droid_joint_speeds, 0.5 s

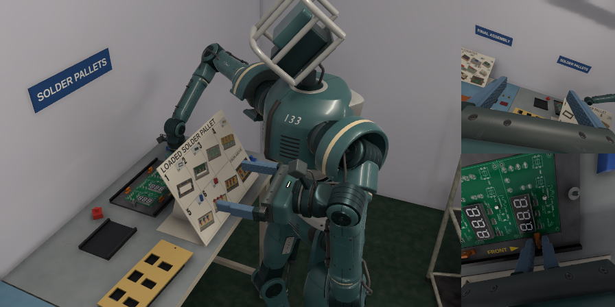R joints 62 96 -103 116 73 -53 -102, 254 -456 29, -1 0 -100, -80 -60 0, 15. L joints 38 34 30 121 -83 91 -4, 409 276 512, 60 -80 -7, -79 -60 10, 110. Torso joints 497. Base. Camera 740 893 1041, -39 -74 -55, -87 48 -4

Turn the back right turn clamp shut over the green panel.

[0.03, 0.08, 0.11, 0.04, 0.10, -0.12, 0.75, 0.86, 0.00, 0.00, 0.00, 0.00, 0.00, 0.00, 0.00, 0.00, 0.000, 0.000, 0.000, 0.000]
